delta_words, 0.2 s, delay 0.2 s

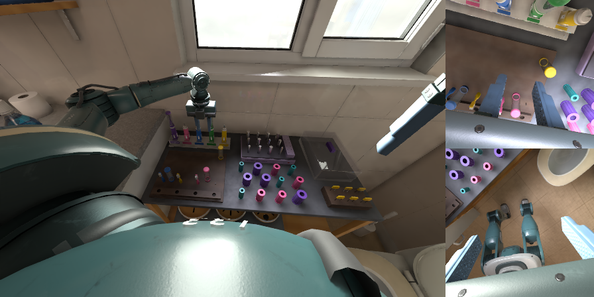R 267 138 105, 0 100 0, 85 0 -53, 110. L -82 412 510, 0 100 1, 100 0 -7, 37. Base. Head 32 47. Camera 605, 0 73 68, 100 0 0

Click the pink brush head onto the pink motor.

R right 0 L left 16 down 44 near 86 tipaway 0 B500500500
